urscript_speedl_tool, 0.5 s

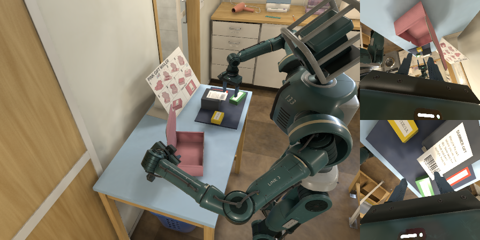R 241 903 1280, -3 100 -2, -71 -1 70, 70. L -73 787 717, 27 64 72, -68 -41 61, 40. Base. Camera 1019, -4 65 76, 100 6 0

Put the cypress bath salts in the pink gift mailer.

speedl(in_tool([-0.167, 0.004, 0.022, 0.02, -0.04, -0.20]), a=5) # right
rq_move(93) # right
speedl(in_tool([-0.011, 0.068, -0.060, -0.52, -0.47, -1.09]), a=5) # left
rq_move(163) # left
set_base([0.000, 0.000, 0.000])
